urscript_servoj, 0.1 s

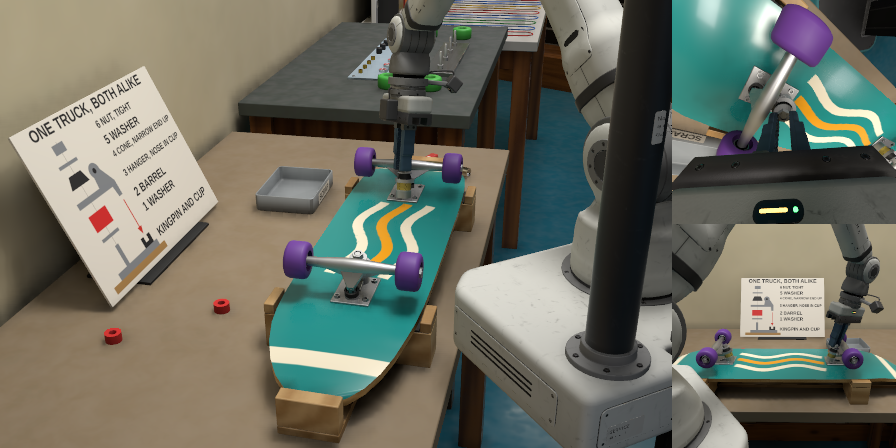R joints -2 36 102 13 53 87, 562 60 956, -19 17 -97, -98 4 20, 13. Torso joints 553. Base. Camera -651 718 1489, 83 -36 -43, -41 -91 -3
servoj([-0.0408, 0.6369, 1.7745, 0.2251, 0.9249, 1.5168])
rq_move(225)
set_torso([0.553])
set_base([0.000, 0.000, 0.0000])

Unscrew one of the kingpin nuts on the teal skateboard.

servoj([-0.0411, 0.6327, 1.7833, 0.2232, 0.9226, 1.0161])
rq_move(235)
